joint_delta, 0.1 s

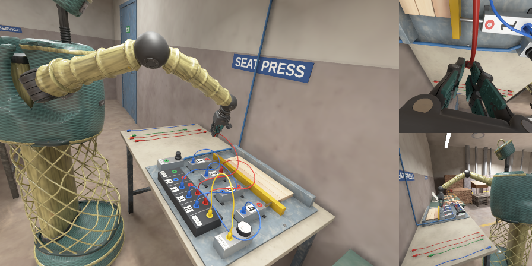R joints 115 17 44 78 -24 -55 97, 846 21 224, -15 43 -89, -95 -32 0, 14. Torso joints 718. Base. Camera 688 -1067 649, 6 92 -38, 99 -1 12

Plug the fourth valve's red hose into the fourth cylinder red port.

R521504475479469464500486 B500500500
